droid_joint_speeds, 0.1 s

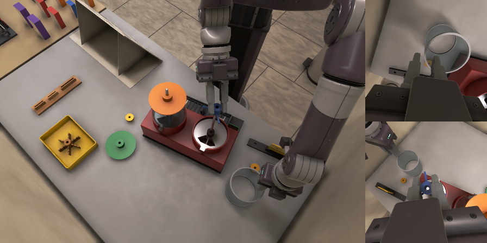R joints -29 23 49 108 7 -45 0, 434 -4 1106, 65 26 -71, 38 -93 0, 22. L joints 0 69 34 38 0 39 -6, 558 190 951, 0 0 -100, -10 -99 0, 23. Torso joints 952. Base. Camera 756 -5 1667, -42 -12 -90, -27 96 0

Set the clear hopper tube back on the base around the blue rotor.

[0.00, 0.13, 0.05, -0.10, -0.01, -0.08, 0.01, 0.86, 0.00, 0.07, -0.04, -0.04, 0.00, 0.01, 0.00, 0.75, 0.000, 0.000, 0.000, 0.00]
